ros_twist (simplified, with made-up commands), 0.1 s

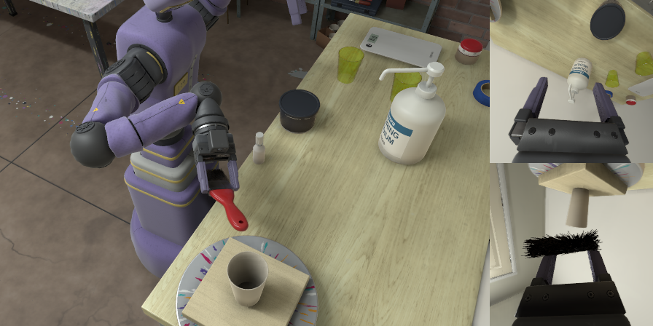R 392 -339 197, 56 -76 -31, 73 64 -24, 45. L 388 22 338, 39 -17 -91, -18 95 -26, 68. Camera 626 -724 801, -27 57 -77, 90 43 0

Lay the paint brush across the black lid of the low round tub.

right_twist: {linear: {x: -0.005, y: 0.241, z: 0.055}, angular: {x: 0.22, y: 0.15, z: 0.45}}
right_gripper: {position: 0.036}
left_twist: {linear: {x: 0.000, y: 0.000, z: 0.000}, angular: {x: 0.00, y: 0.00, z: 0.00}}
left_gripper: {position: 0.068}
